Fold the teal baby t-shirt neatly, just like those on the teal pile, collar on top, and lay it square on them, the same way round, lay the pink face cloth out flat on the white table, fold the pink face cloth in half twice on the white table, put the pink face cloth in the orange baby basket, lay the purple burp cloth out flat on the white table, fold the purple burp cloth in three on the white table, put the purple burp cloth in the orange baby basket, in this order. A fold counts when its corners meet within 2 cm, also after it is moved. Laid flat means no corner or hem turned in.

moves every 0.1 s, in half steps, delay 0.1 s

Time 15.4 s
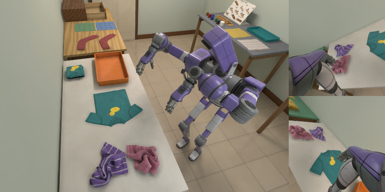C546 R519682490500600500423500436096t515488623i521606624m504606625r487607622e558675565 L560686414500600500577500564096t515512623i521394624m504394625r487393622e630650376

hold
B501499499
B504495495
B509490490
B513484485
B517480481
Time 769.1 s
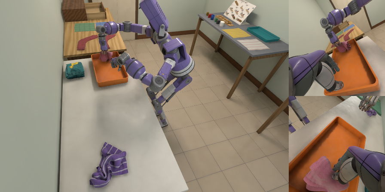C546 R423728613489593534528535411000t515536624i522549625m503548626r488547621e473683665 L462711532489598515557519420030t515476625i521431625m504430626r488430621e537693467

R510528470502500501500 L498500511498500499500
R510528470502500501500 L498500511
R508526469 L499498509
R508526469503500499500e492504483 L497498508
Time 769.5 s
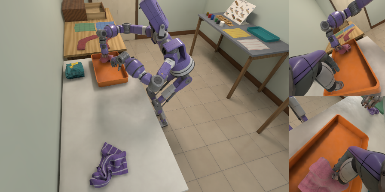C546 R425733607489593535528537411000t515536624i522549625m503548626r488547621e472685662 L461711535490598515557518420030t515476625i521431625m504430626r488430621e535692468

R510528470504500501500 L497500508
R510528470503500502500 L497500508
R509528472503500502500 L498498506
R510528470 L498498506
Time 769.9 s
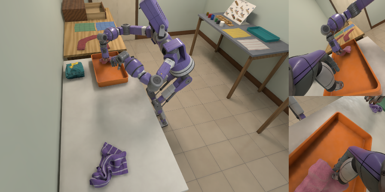C546 R427739601488592537527539412000t515536624i522549625m503548626r488547621e471687659 L461710536490598514557518420030t515476625i521431625m504430626r488430621e534693469

R508528469503500502500 L498500506498500499500
R507528471 L498500506
R507528474 L498500506
R507524478503500499500 L499500504
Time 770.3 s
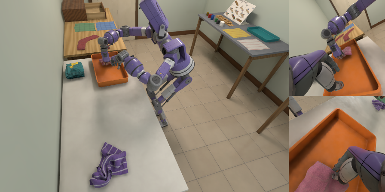C546 R429745595487591539527541413000t515536624i522549625m503548626r488547621e469690655 L460710537490599514557517420030t515476625i521431625m504430626r488430621e533692469

R506516483 L499500504
R503512488
hold
R501502498
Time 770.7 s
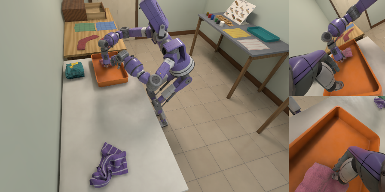C546 R430748592487591540527542414000t515536624i522549625m503548626r488547621e469692652 L460710538490599514557517420030t515476625i521431625m504430626r488430621e532693470

hold
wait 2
Rt504530487i497482491m502492495r500502500
Rt502514495i498496497m501503498r500508501
R500502500t500496500i499512501m500514501r499521502
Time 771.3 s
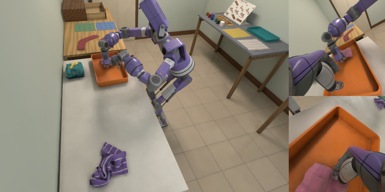C546 R430748592487591540527542414000t515536624i522550625m504549626r488548621e469692651 L460710538490599514557517420030t515476625i521431625m504430626r488430621e532693470

R501502498498500499500t500489501i500516501m499517500r500516501
R501502498t500487501i500518500m500517500r501509499
R499502497497500501500i500510499m500509499r501505499
Rt500497500i500503499m500503500r500504499
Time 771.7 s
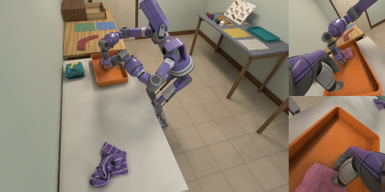C546 R430749592488591539527541413026t515527624i521568626m504567625r488565622e469692651 L460710538490599514557517420030t515476625i521431625m504430626r488430621e532693469

R500502500
Ri500499500m500499500
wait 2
R502500494498500499500
R504498486497500498500
